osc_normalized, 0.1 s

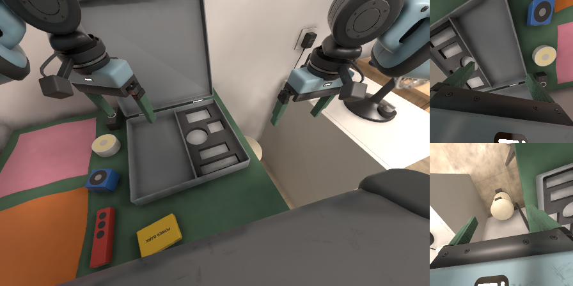R 431 -298 144, 0 0 -100, 0 100 0, 110. L 527 110 165, 0 -7 -100, 50 87 -6, 110. Base. Camera 214 -19 419, 56 -15 -81, -27 -96 0

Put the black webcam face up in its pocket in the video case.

[0.000, 0.000, 0.000, 0.000, 0.000, 0.000, -1.00, 0.025, 0.051, -0.027, -0.015, -0.008, -0.110, -1.00, 0.000, 0.000, 0.000]
